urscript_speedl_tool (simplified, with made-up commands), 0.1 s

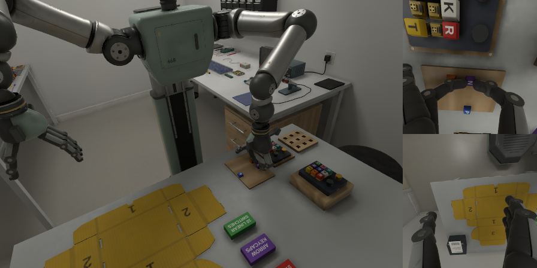R -430 341 428, 0 100 0, 89 0 46, 126, tips 0 -75 145, 23 74 147, 0 74 147, -23 74 147. L 153 590 622, 0 100 -1, 47 -1 -88, 9, tips 0 14 130, 23 -101 130, 0 -12 132, -23 -101 130. Base. Camera 603, -6 56 82, 99 10 0

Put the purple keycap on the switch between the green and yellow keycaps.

right: speedl(in_tool([0.000, 0.000, 0.000, 0.00, 0.00, 0.00]), a=5)
right: rq_move(0)
right: set_thumb([0.000, 0.000, 0.000])
right: set_index([0.000, 0.000, 0.000])
right: set_middle([0.000, 0.000, 0.000])
right: set_ring([0.000, 0.000, 0.000])
left: speedl(in_tool([-0.002, 0.003, -0.037, 0.00, 0.00, 0.00]), a=5)
left: rq_move(255)
left: set_thumb([0.000, 0.000, 0.000])
left: set_index([0.000, 0.000, 0.000])
left: set_middle([0.000, 0.000, 0.000])
left: set_ring([0.000, 0.016, 0.015])
set_base([0.000, 0.000, 0.00])
